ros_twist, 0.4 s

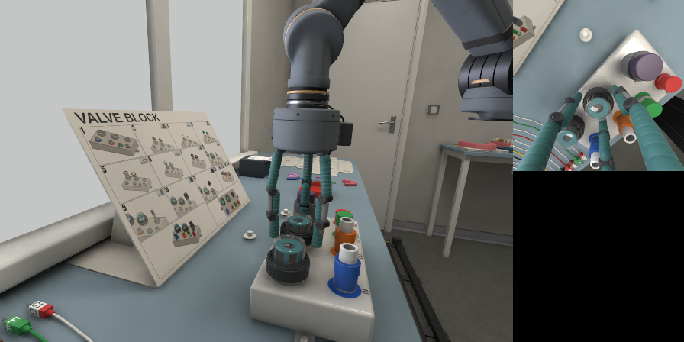R 536 136 79, 0 0 -100, -10 -99 0, 66. Camera 496 542 269, 27 -94 -22, -96 -28 3

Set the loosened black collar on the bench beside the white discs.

twist: {linear: {x: -0.001, y: -0.001, z: 0.001}, angular: {x: -0.02, y: 0.01, z: -2.12}}
gripper: {position: 0.066}
